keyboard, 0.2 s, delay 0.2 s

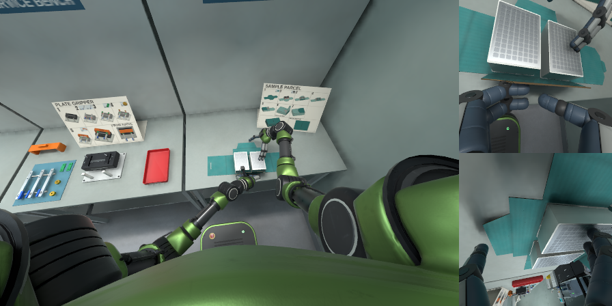R 166 845 514, -43 86 -28, 33 -14 -93, 126, tips 0 -84 140, 12 85 140, -12 83 142. L 111 840 329, 22 77 60, 96 -28 0, 11, tips 0 12 121, 12 -16 126, -12 -16 126. Base. Camera 892, 0 87 50, 100 0 0

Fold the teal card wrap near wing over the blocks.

R> index 0 -1 0 L> a2 r5 w9 k2 l1 z16 thumb 0 -2 -1 index 0 0 1 middle 0 2 0
